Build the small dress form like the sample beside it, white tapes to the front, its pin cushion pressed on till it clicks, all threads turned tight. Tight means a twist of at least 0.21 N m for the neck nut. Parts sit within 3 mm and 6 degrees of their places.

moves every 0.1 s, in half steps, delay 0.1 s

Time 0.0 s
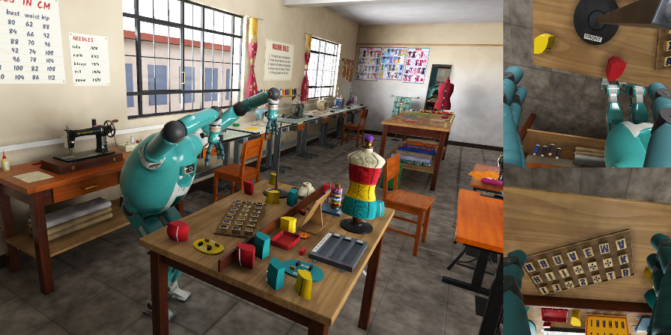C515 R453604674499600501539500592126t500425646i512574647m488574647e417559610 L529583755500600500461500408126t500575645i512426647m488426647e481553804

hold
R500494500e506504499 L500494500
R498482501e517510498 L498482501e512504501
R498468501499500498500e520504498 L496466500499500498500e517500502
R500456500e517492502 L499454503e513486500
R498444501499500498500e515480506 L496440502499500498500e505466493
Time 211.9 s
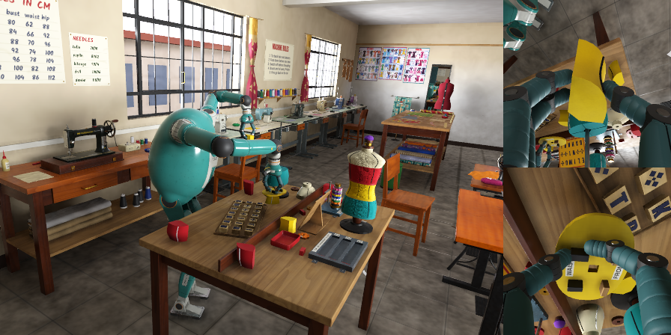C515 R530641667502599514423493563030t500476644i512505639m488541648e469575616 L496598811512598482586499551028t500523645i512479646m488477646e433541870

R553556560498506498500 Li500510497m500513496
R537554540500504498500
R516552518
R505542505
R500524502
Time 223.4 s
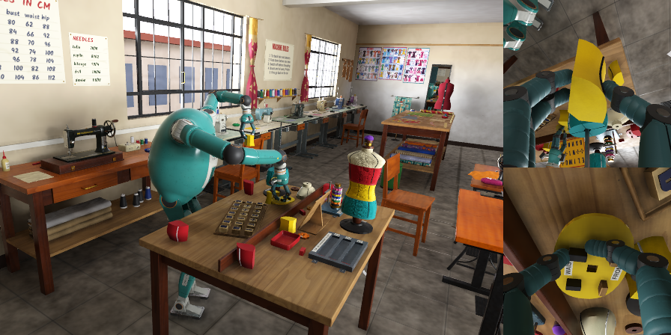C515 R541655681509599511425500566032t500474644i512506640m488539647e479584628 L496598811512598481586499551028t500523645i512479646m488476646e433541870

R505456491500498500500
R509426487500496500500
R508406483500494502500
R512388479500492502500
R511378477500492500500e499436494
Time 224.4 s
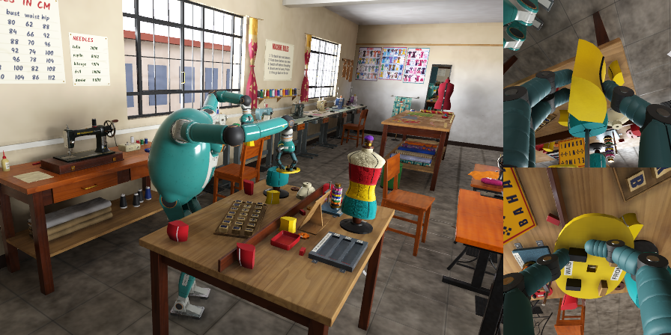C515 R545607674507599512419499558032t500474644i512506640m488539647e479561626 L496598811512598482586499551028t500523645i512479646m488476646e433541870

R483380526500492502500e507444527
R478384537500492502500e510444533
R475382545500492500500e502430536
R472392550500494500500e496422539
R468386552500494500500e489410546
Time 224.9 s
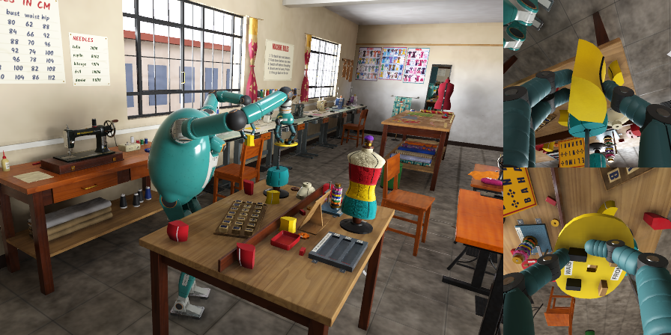C515 R540574682506599513414498552032t500474645i512506640m488539647e481544634 L496598811511598482586500551028t500523645i512479646m488476646e433541870

R468390556500492500500e486412552
R469398562500492502500e487420562
R473410576502492502500e490430572
R475424592502490500500e493442579
R482458607500490500500e498458585
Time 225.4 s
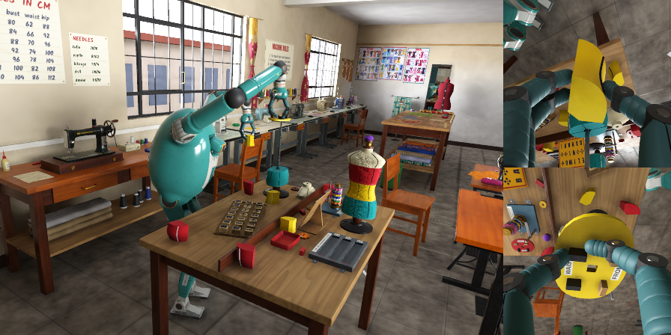C515 R532545699504599514411498545032t500474645i512506640m488539647e478522650 L496598811512598482586499551028t500523645i512479646m488476646e433541870

R488488618500492500500e509474590
R496518621500492500500
R501536615500492500500
R504544606502494500500
R503542596502494500500e512516569
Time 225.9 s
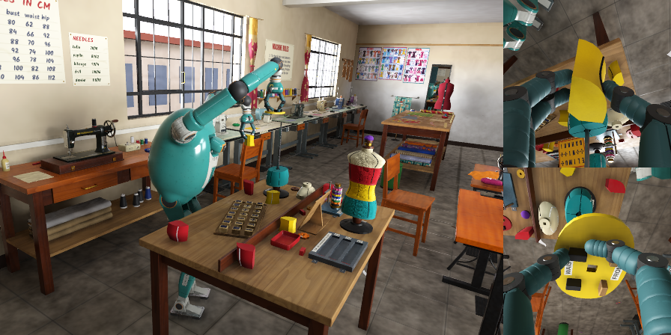C515 R529544730503599514407497538032t500474645i512506640m488539647e480517673 L496598811511598482586499551028t500523645i512479646m488476646e433541870

R501534574e507512556
R500522548500498500500e502510538
R501508522502498500500
hold
hold
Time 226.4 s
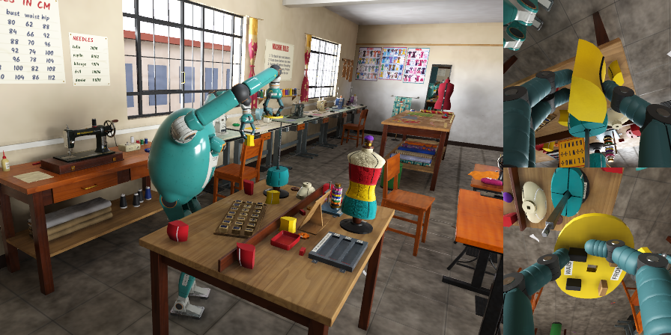C515 R529551747502599514406497535032t500474645i512506640m488539647e482521686 L496598811511598481586499551028t500523645i512479646m488476646e433541870

hold
hold
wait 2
R500498500
hold
hold
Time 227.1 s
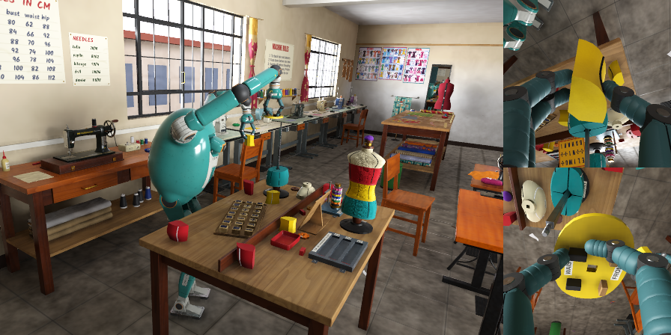C515 R529551747502599515406497535032t500474645i512506640m488539647e483521686 L496598811511598482586499551028t500523645i512479646m488476646e433541870

hold
R509504491
R518506478
R524508467500502498500
R530510460
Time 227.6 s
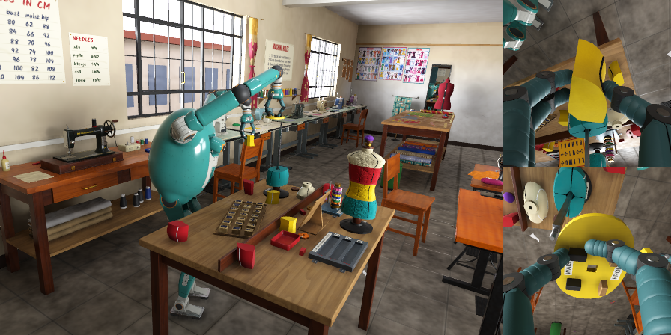C515 R532552744502599515406497535032t500474645i512506640m488539647e483521685 L496598811511598481586499551028t500523645i512479646m488476646e433541870

R531510458
R529510458502502500500
R524508467
R517508476
R509512489
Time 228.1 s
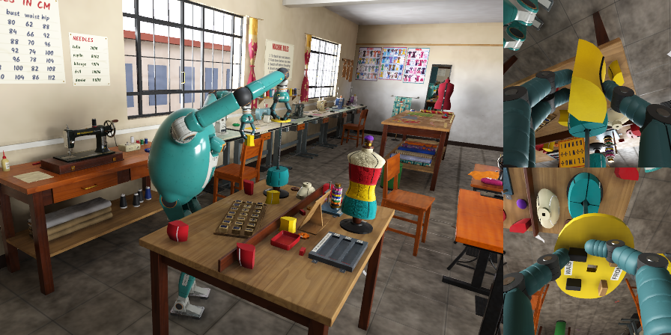C515 R539555734503599516407498536032t500474645i512506640m488539647e485524679 L496598811511598482586499551028t500523645i512479646m488476646e433541870

R502518498500500498500
R500522500e502502486
R500522500e501500488
R500522500
R500522500
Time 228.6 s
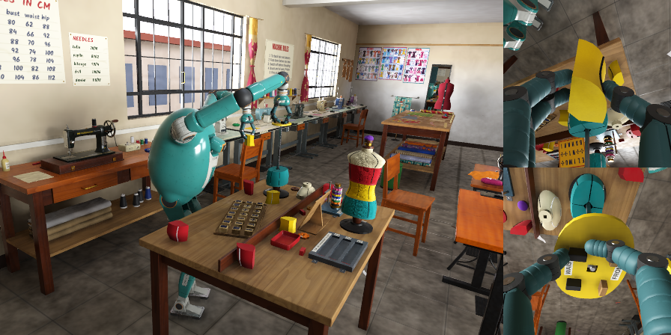C515 R540560733504599515407498536032t500474645i512506640m488539647e486525676 L496598811512598481586499551028t500523645i512479646m488476646e433541870

hold
R500502500
hold
hold
R500502500t500531485m500460488
R500506500500500502500
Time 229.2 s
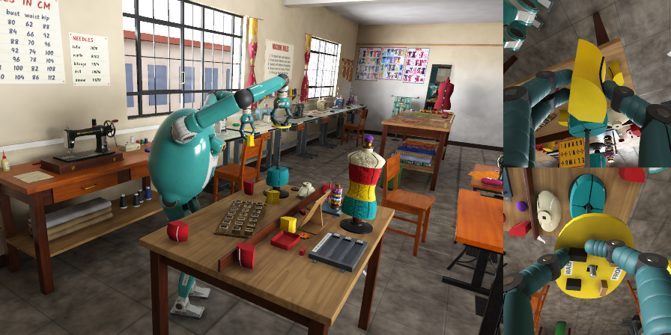C515 R540562733504599515407498536032t500474645i512506640m488539647e486527674 L496598811512598482586499551028t500523645i512479646m488476646e433541870

R498508500
R498508500
R500506500
R500506500
R500506500 Lt500484494m500512497
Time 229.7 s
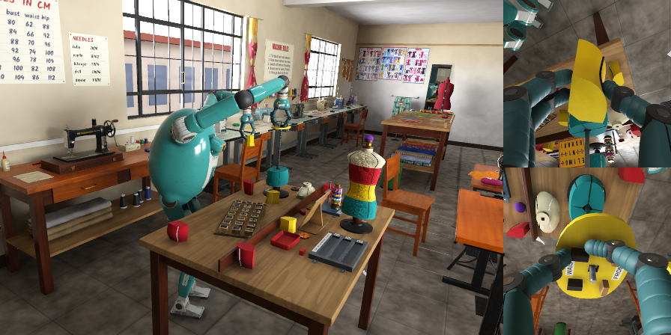C515 R540564733503599515407498536030t500476643i512506640m488541648e487527674 L496598811511598482586499551028t500523645i512479646m488476646e433541870

R500506500
R500508500
R500510500
R500510502
R500500500
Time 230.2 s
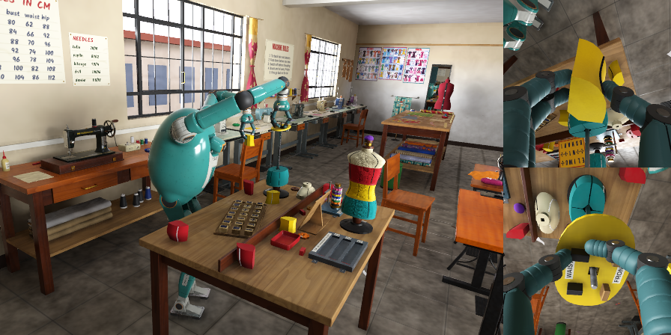C515 R540566733504599516407498536030t500477643i512506640m488541648e487528673 L496598811512598482586499551028t500523645i512479646m488476647e433541870

hold
hold
hold
hold
R500490502
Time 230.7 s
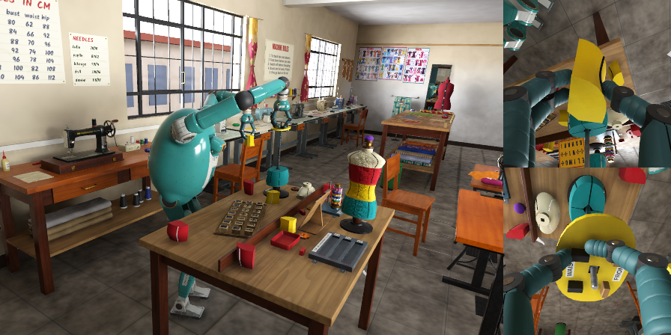C515 R540566733503599515407498536030t500477643i512506640m488541648e487528673 L496598811511598482586499551028t500523645i512479646m488476647e433541870

R498482502
R498480500
R500484498
R502490500
hold
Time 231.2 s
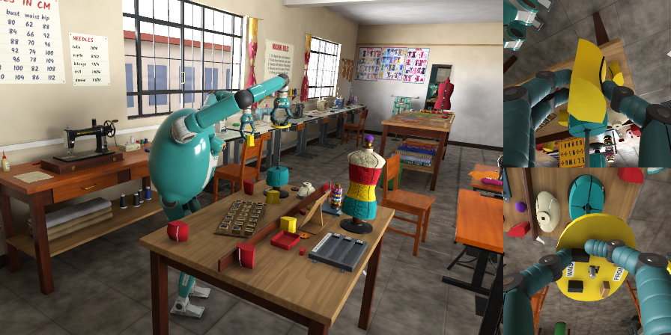C515 R540562733503599515407498536030t500477643i512506640m488541648e487527674 L496598811512598482586499551028t500523645i512479646m488476647e433541870

hold
hold
R500502498498500502500
R504504496497500508500
R504508496497500508500
R502510498
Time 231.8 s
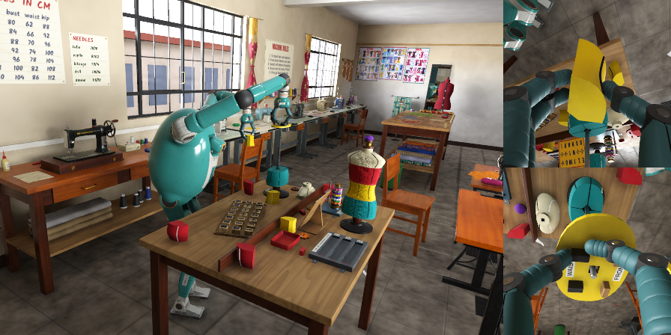C515 R540562733501599514407496536030t500477643i512506640m488541648e487527677 L496598811512598482586499551028t500523645i512479646m488476647e433541870

R500508500
R500506500
R500506500
R500506500
R500506500
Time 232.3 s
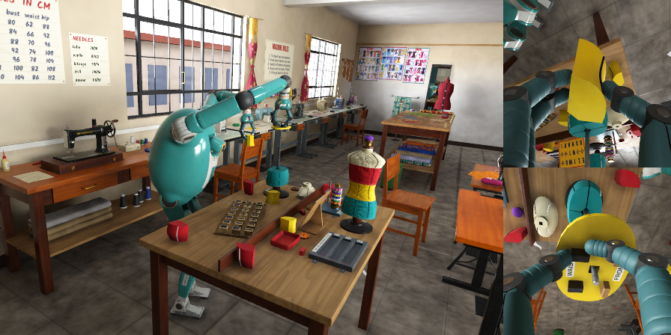C515 R540564732499599514407494536030t500477643i512506640m488541648e488529677 L496598811512598482586499551028t500523645i512479646m488476647e433541870

R500506500
R500508498
R500510498
R502508500
R502506500
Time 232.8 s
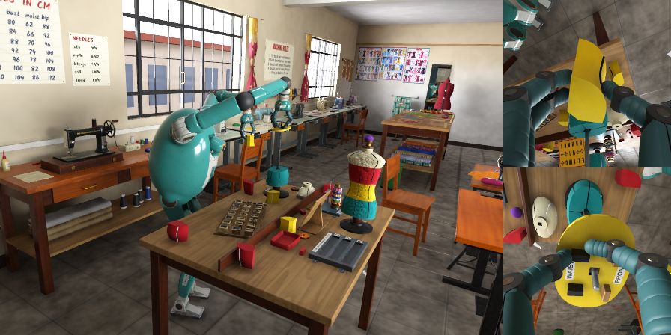C515 R540566732499599514407494536030t500477643i512506640m488542648e488530676 L496598811512598481586499551028t500523645i512479646m488476647e433541870

hold
hold
hold
R500490498
R500480498 Lt500485495i500511496m500514496
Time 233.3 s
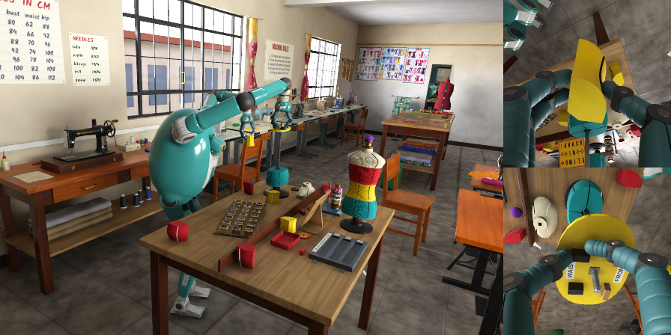C515 R540567733499599514407494536030t500477643i512506640m488542648e488530676 L496598811511598481586499551028t500523645i512479646m488476647e433541870

R498474498
R498476498
R498486500
R500496502
hold
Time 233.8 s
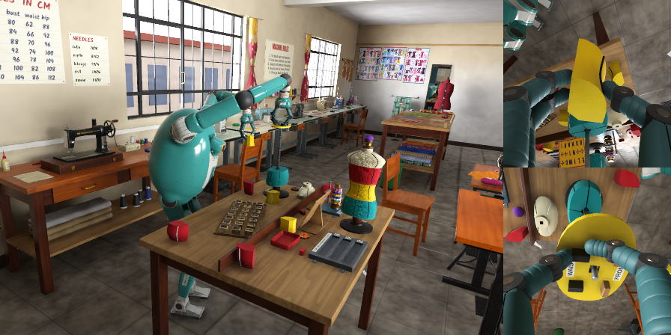C515 R540562732499599514407494536030t500477643i512506640m488542648e487528678 L496598811512598482586499551028t500523645i512479646m488476647e433541870

hold
hold
R500504500502500500500
R500508500
R500508500502500502500
R500506500
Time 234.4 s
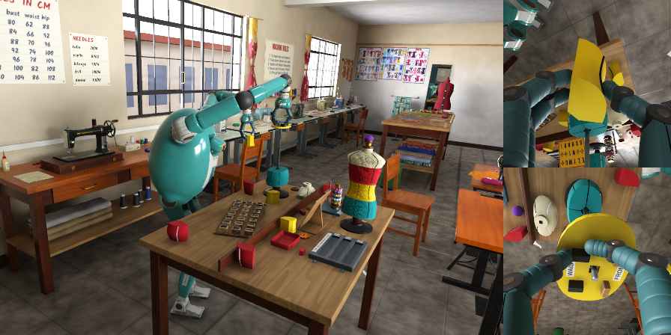C515 R540563732499599514407494536030t500477643i512506640m488542648e488529677 L496598811511598481586499551028t500523645i512479646m488476647e433541870

R500506500
R500506500
R500504500
R500504500
R500506500
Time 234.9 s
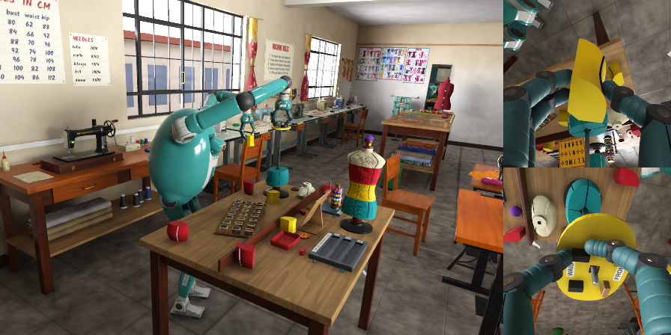C515 R540565733499599515407493536030t500477643i512506640m488542648e488530676 L496598811511598482586499551028t500523645i512479646m488476647e433541870

R500508500
R500508500
R500508500
R500506500
hold
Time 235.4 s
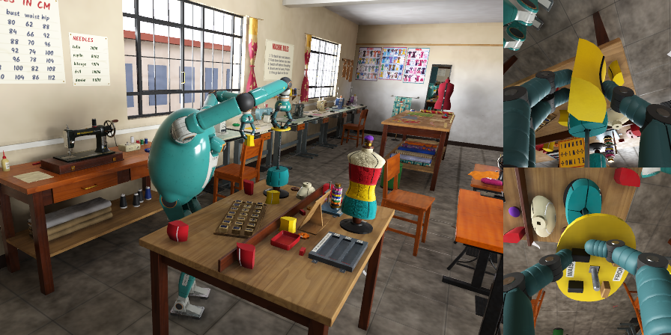C515 R540567733499599515407493536030t500477643i512506640m488542648e489530676 L496598811511598481586499551028t500523645i512479646m488476647e433541870

hold
hold
R500506500
R500520500
R500534498
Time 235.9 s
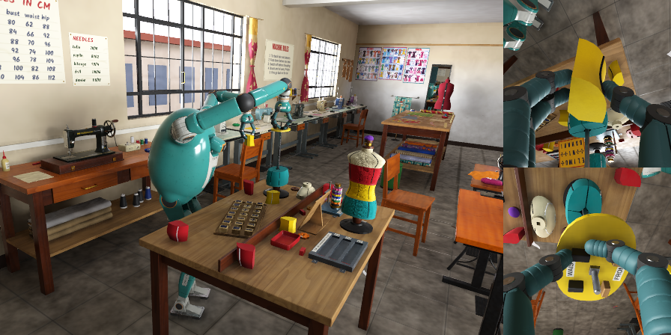C515 R540568733499599515407493536030t500477643i512506640m488542648e489531675 L496598811512598481586499551028t500523645i512479646m488476647e433541870

R500538500
R500538500
R500538498
R502540498
R500538500
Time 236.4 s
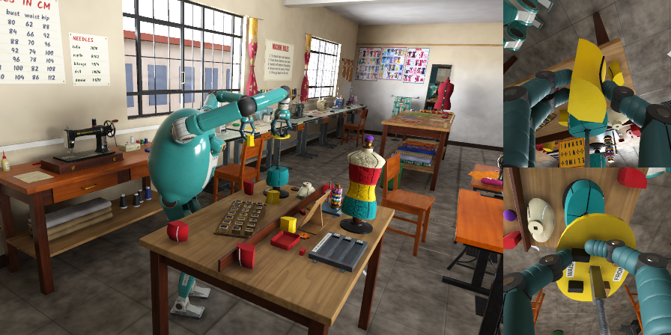C515 R540578733499599515407493536030t500477643i512506640m488542648e491536671 L496598811511598481586499551028t500523645i512479646m488476647e433541870

R500540500
R500538500
R500540500
R500538500
R502538500
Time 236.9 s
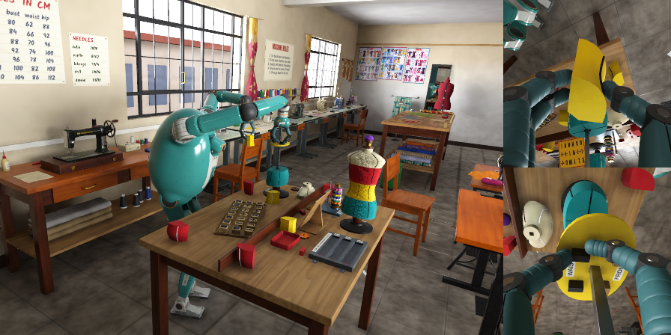C515 R540589733498599515407493536030t500477643i512506640m488542648e492541668 L496598811511598481586499551028t500523645i512479646m488476647e433541870

R502538500
R500540498
R500540498
R500538500
R502538500
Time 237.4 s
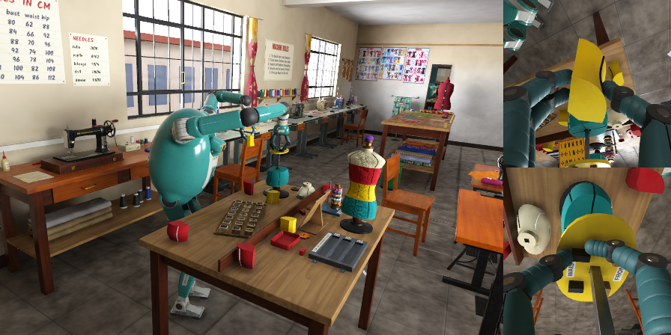C515 R540600733498599515407493536030t500478643i512506640m488542648e494547666 L496598811511598481586499551028t500523645i512479646m488476647e433541870

R502538500
R500540498
R500540500
R500540500
R500538500
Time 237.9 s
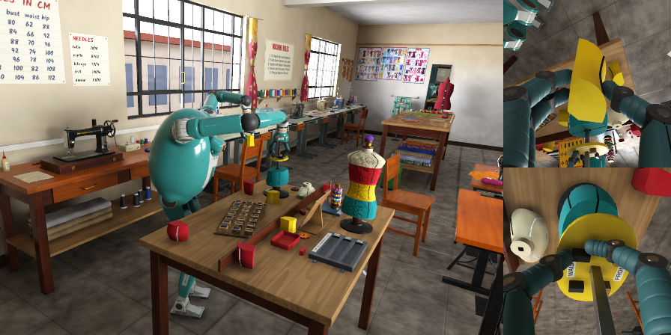C515 R540611733498599515407493536030t500478643i512506640m488542648e495553665 L496598811511598482586499551028t500523645i512479646m488476647e433541870

R500538500
R500538500
R500538500
R500538500
R500534500
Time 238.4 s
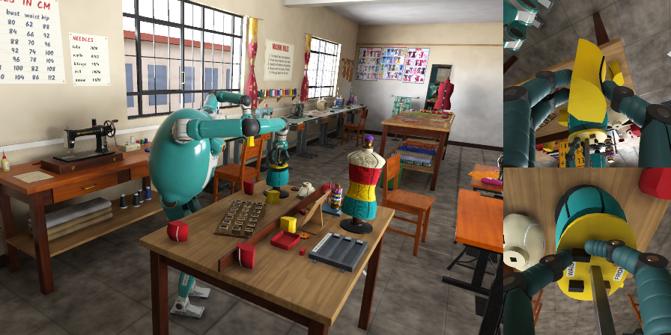C515 R540621733498599515407493536030t500478643i512506640m488542648e496559665 L496598811511598482586499551028t500523645i512479646m488476647e433541870

R500526500500498500500
hold
hold
hold
R500500500t500521492m500466493 L514500486500506500500
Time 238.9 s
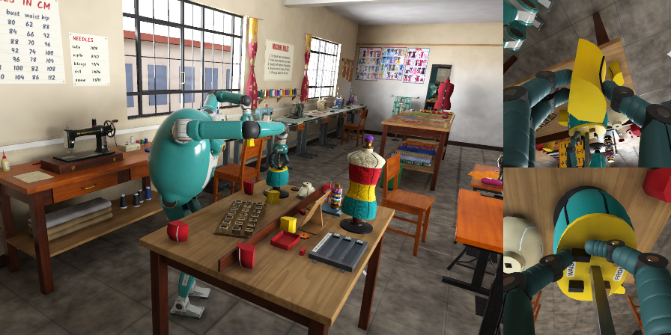C515 R540626733498599515407493535030t500478643i512506640m488542648e496562665 L496598811512598482586499551028t500523645i512479646m488476647e433541870

Rt500507498m500488499 L533502470500514500500
Rt500499500i500501500m500501500 L555502451500522500500
Rt500498500i500502500m500502500 L571502437500530500500
Rt500497500i500504500m500502500 L582504426500534502500
R500498498t500496500i500505501m500503500 L587504417500536500500
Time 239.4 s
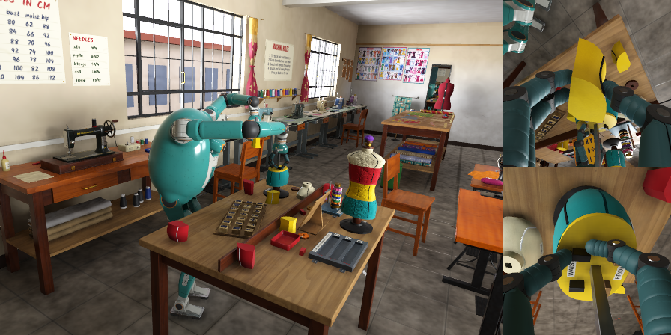C515 R540626733498599515407493535034t500476643i512507640m488545648e496562665 L509599799507598480594500533028t500523645i512479646m488476647e452545868

R500484496t500484502i500523505m500510500 L591504415500538500500e629528436
R497466494t500483502i500527506m500509499 L591504417500538500500e616524426
R492456483t500488502i500524505m500504499 L591504415498540500500e607524415
R486456469500502500500t500500501i500511502m500499499 L589504417498540500500e596522406
R472464449498512500500m500490499 L589506415500544498500e588520395
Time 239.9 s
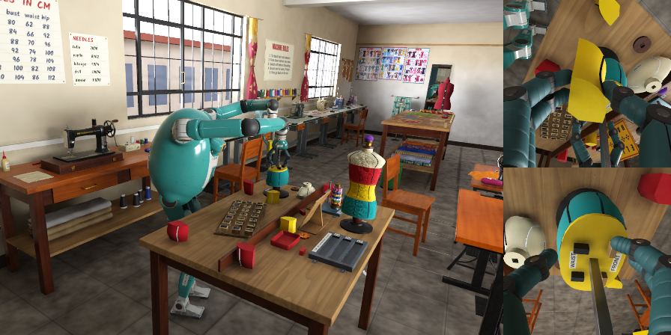C515 R539618730499599515407493535068t500459645i512534646m488553647e496559662 L534600776498598478600502497028t500523645i512479646m488476647e487553850

R456470431498522500500m500490499 L589508415500546498500e577518386
R440472416496532500500m500489500 L587508415500540498500e566514377
R431478409496540500500m500499500 L577514418500528500500e552512377
R427482406496544500500t500507499i500495500m500497500 L552524427500522500500e534512399
R425482408494544503500t500500499i500501500m500497500 L525530443500518498500
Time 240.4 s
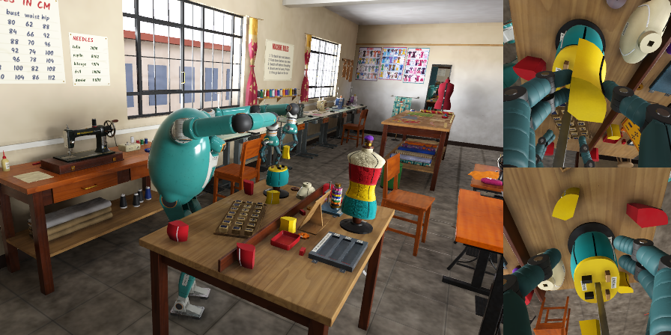C515 R525611709503599512420495559059t500463646i512535646m488543647e487551641 L556603754489597480593503463028t500523645i512479646m488476647e507557818

R425478408495546505500t500499500i500501500m500495500e430470418 L496526466500512496500
R425478408496546504500m500495500e420470423 L476520487500504498500
R425480408496546504500m500496500 L480510498
R427480406494544503500m500497500
R429482406495544505500 L500502500
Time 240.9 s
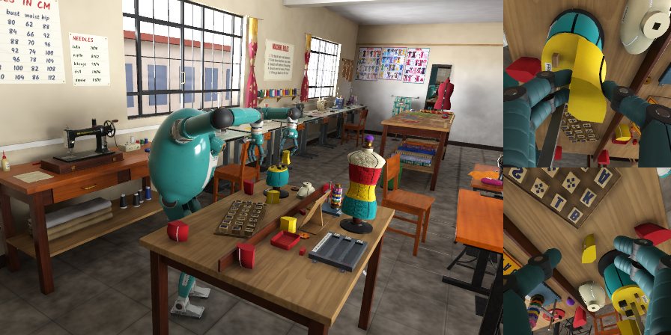C515 R505605684505600506452497588056t500464646i512535646m488537647e466543618 L554608748489598481590502457028t500523645i512479646m488476647e509560811

R427480406497546506500
R427480408496546504500
R429480408496544504500
R434482415497540506500
R441484424497536506500
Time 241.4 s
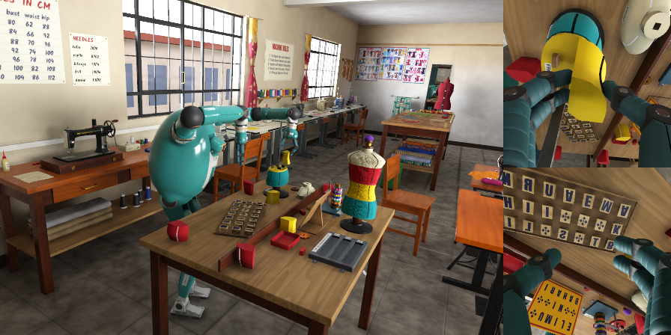C515 R485600658503600501492499600055t500464646i512535646m488536647e436542603 L554609748489598481590502457028t500523645i512479646m488476647e509560811

R455488443498528504500
R471492461498518502500
R486496482498508502500
hold
R500500500
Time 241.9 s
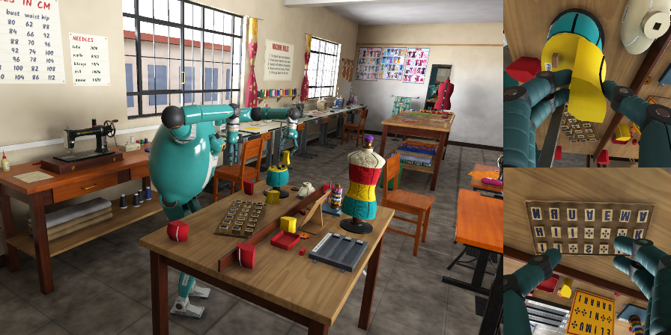C515 R476597647500600500510500599055t500464646i512535646m488536647e418542600 L554609748489598481590502457028t500523645i512479646m488476647e509560811

R500500500500500500500
hold
L496502498
L492504499
L490506499500498500500
L490506499
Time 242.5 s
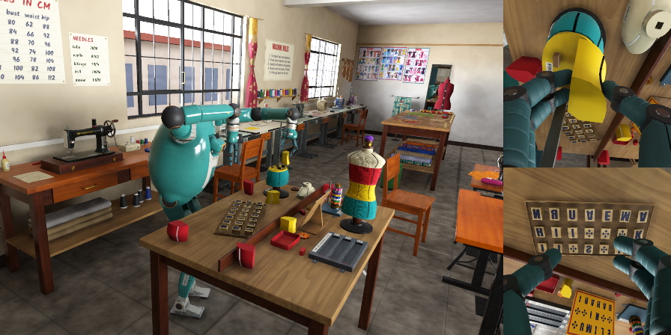C515 R476597647500600500510500599055t500464646i512535646m488536647e418542600 L553609747489598481590502457028t500523645i512479646m488476647e509560812

L490506499
L490504499502498498500
L492506499
L494508499
L496510500
